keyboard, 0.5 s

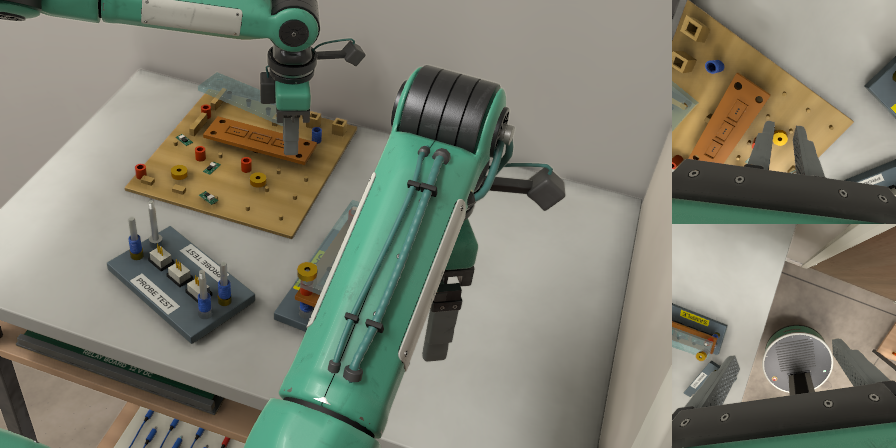R 108 617 565, 0 100 0, 15 0 -99, 110. L -31 826 1072, -1 100 0, 8 0 -100, 23. Base. Camera 917, 3 68 73, 100 -5 0

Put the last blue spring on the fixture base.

L> d34 f25 w95 e4
